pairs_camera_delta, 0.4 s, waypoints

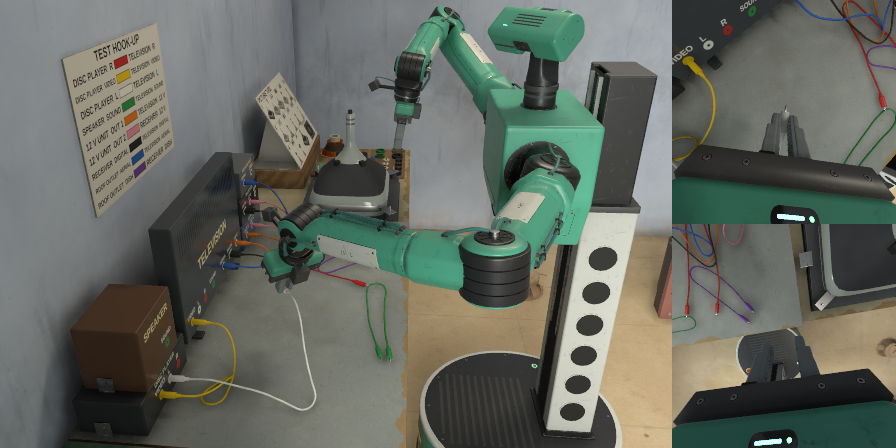R 171 -226 1663, -12 88 46, 12 -44 89, 30. L -109 128 1263, -23 59 77, 85 -25 45, 10. Base. Camera 809, -2 -90 -44

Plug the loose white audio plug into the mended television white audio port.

R: position x=+0 y=+0 z=+0 rotation rx=-0.1 ry=+0.0 rz=+0.0 | L: position x=-90 y=+11 z=+21 rotation rx=-1.2 ry=-27.1 rz=-13.5 grip=-10 | base forward=+0 left=+0 turn_left=+0.0
